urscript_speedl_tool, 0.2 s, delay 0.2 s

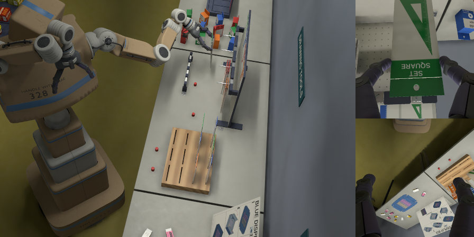R -304 1192 979, 5 100 -8, 84 0 55, 126, tips 0 -74 146, 0 74 147. L 285 1533 1574, 77 63 -11, 15 0 99, 77, tips 0 48 146, 0 -45 147. Base. Camera 1729, 6 82 57, 100 -7 0

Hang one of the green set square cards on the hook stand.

speedl(in_tool([0.000, 0.000, 0.000, 0.00, 0.00, 0.00]), a=5) # right
rq_move(0) # right
set_thumb([0.000, 0.000, 0.000]) # right
set_index([0.000, 0.000, 0.000]) # right
speedl(in_tool([-0.005, -0.001, 0.003, 0.02, 0.06, 0.00]), a=5) # left
rq_move(130) # left
set_thumb([0.000, 0.000, 0.000]) # left
set_index([0.000, 0.000, 0.000]) # left
set_base([0.000, 0.000, 0.00])
